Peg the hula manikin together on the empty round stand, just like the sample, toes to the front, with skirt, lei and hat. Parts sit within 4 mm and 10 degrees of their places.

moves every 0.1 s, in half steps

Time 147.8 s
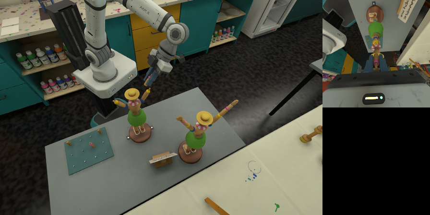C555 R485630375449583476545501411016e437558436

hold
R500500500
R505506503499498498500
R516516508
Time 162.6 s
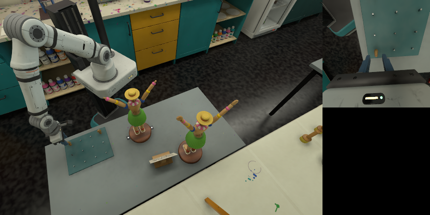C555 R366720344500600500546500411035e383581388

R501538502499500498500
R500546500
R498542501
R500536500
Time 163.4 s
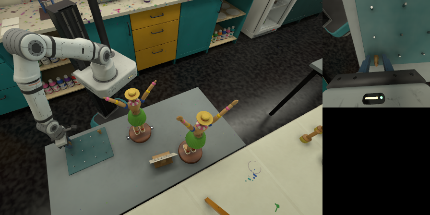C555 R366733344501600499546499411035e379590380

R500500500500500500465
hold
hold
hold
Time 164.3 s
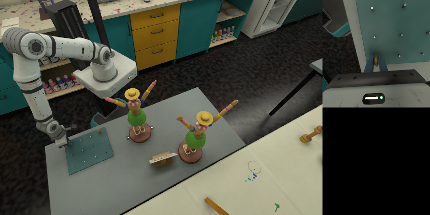C555 R366731344500600499546499411014e380588382

R524428514499500506500
R544416527496500508500
R560412537495500509500
R567416544495500509500
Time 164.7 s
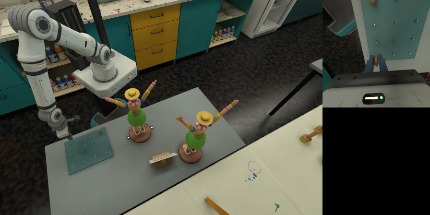C555 R372716348495600497546499411014e390573394

R571420546497500510500
R574420546497502510500
R576422545496500511500
R576422545496500511500
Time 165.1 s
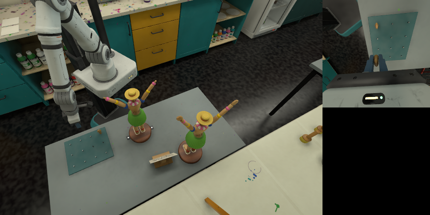C555 R390696359486599492545499411014e403560414

R577422544496500511500
R579422542496500511500
R578422541496500511500
R578422538496500511500
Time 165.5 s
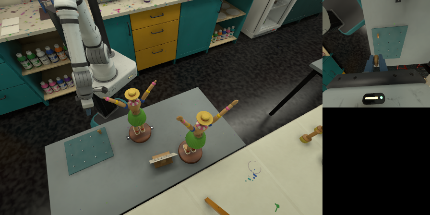C555 R407679369477597488545500411014e410553437

R578422535496500511500
R580422534496500511500
R581422533496500511500
R585422530495500514500
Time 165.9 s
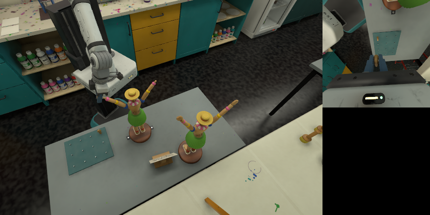C555 R424662377469594484545500411014e408552453

R587422526495500514500
R590424524495500514500
R593428521494500512500
R595430517494500512500
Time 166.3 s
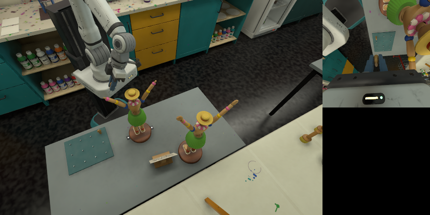C555 R443645383460589479546500411014e408552453

R599434514497502512500
R604440510497502512500
R609450503495500514500
R614456500494500512500
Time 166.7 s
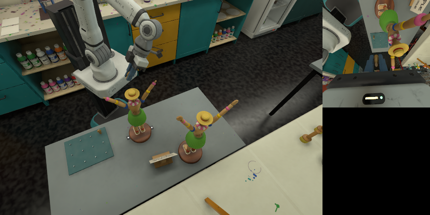C555 R462633385452585476545500411014e419553446

R618466494496500511500
R615476491497500510500
R599490491498500507500
R577498491498498504500
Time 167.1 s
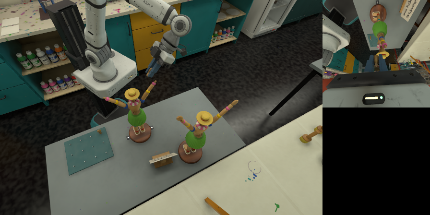C555 R486626384446580474544501410014e439558438

R542500492500498503500
hold
hold
hold
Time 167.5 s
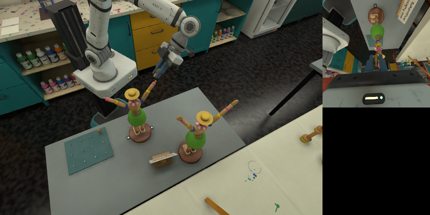C555 R494626383445579473545501411014e444561437

R509508493
R515516486503500500500
R509516485
R499512493
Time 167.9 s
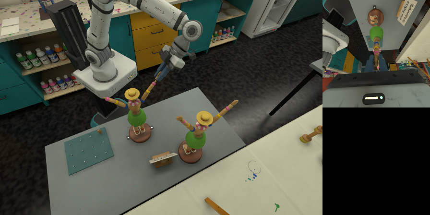C555 R496629381444579474545502411014e447562435

R492510496
R492512496
R492512496
R492510496
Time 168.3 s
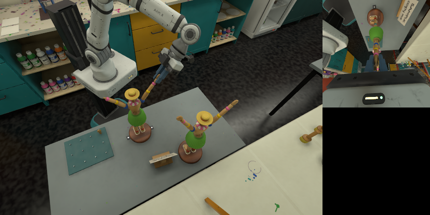C555 R495631380445579474545502411014e446562435

R493508498
R495506497
hold
hold
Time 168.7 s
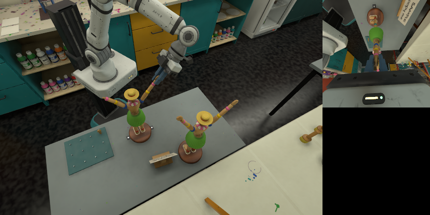C555 R493632379445579474545502411014e446562435

hold
R498500501500500500521
hold
R500500500
hold
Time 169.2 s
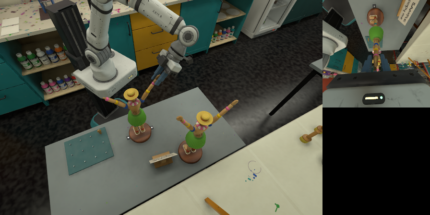C555 R493633379445579474545502411029e446562435

hold
hold
R502496503
R517476509
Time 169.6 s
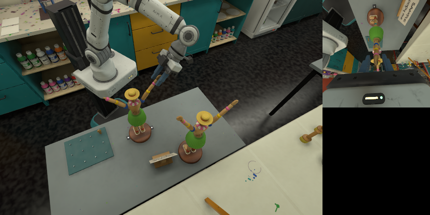C555 R494632380445579474545502411035e446562435

R532454515
R530444522502500496500
R513448526504500492500
R471466528507500487500
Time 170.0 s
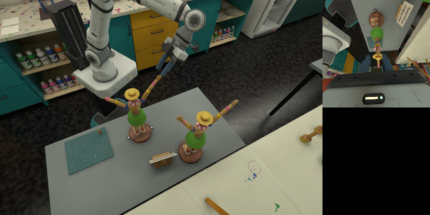C555 R498621385448582475545502411035e446561436

R432490530509500483500
R406514525510502480500
R395534518510502480500
R395550511510500480500
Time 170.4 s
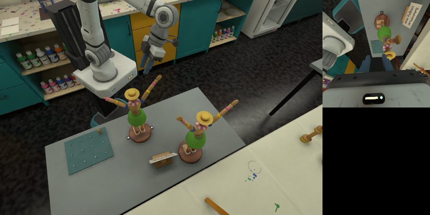C555 R478626389461590482545502411035e425554444

R398558506508500481500
R402564501508500484500
R407570494509500485500
R411574491509500485500
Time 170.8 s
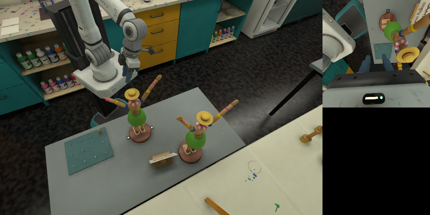C555 R459638389471595487546501411035e408552453

R416578487506502485500
R421582483505502486500
R423586479506500488500
R426590477506500488500
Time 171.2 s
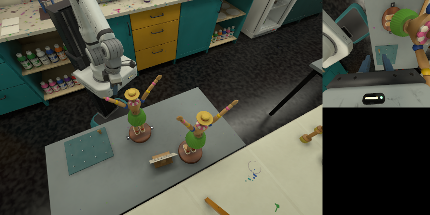C555 R439659385483598492545501411035e406552456

R430592476504500489500
R436594474504500489500
R440596468503500490500
R441598467504500492500
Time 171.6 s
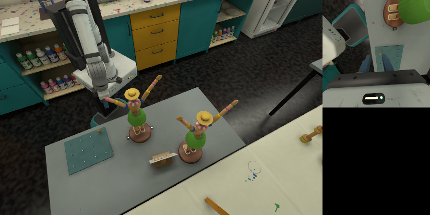C555 R425680379491599496545500411035e411553444

R444598467504500492500
R447600465502500493500
R449602464502498493500
R452602461502500493500
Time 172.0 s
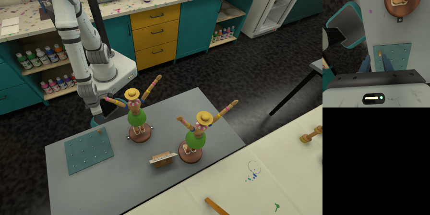C555 R413702372497600499545500411035e412559417

R455600462503500495500
R463586468502500496500
R470568475
R483538488
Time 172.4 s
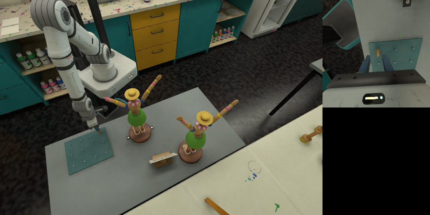C555 R406719366500600500545500411035e407571395

hold
hold
R502500499
R500500497
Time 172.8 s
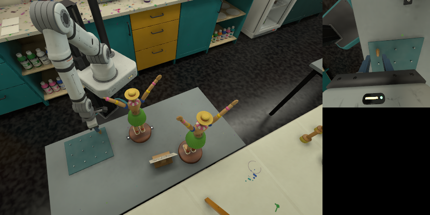C555 R406720365500600500545500411035e407572393

hold
hold
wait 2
R503510495
R507524492499500498500
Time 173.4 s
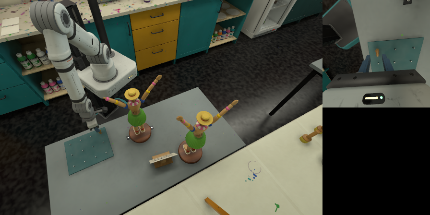C555 R406720365500600500545500411035e407573392

R505540496
R500548500
R500546500
R502538499
